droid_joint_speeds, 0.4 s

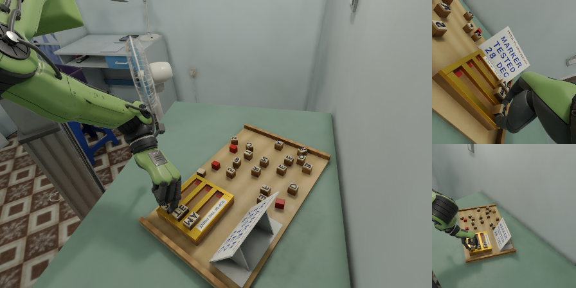R joints -62 65 116 -83 116, 104 -528 877, -32 -24 -91, 33 -94 13, 10, tips 16 31 123, 15 67 126, 7 45 63, -10 43 56. Torso joints 815. Base. Camera 46 -919 1361, 37 67 -64, 84 -54 -8

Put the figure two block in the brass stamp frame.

[-0.01, 0.01, 0.01, 0.00, 0.01, 0.81, 0.000, -0.006, 0.000, 0.000, 0.000, 0.000, 0.000, 0.000, 0.000, 0.000, 0.000, 0.000, 0.000, 0.000, 0.000, 0.000]
